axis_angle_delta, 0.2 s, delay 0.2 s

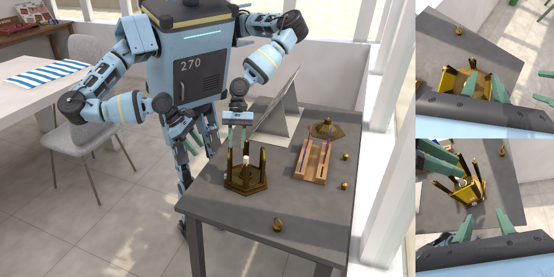R 380 -196 174, 46 36 -81, 62 -79 -1, 50. L 459 -77 185, 44 -36 -82, -63 -78 1, 32. Base. Camera 1180 -611 806, -72 42 -55, 52 85 -4

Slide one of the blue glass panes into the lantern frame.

right position: 0.0 0.0 0.0
left position: 8.6 4.1 3.9; rotation: -0.22 -0.25 -0.94 5.0
base: 0.0 0.0 0.0
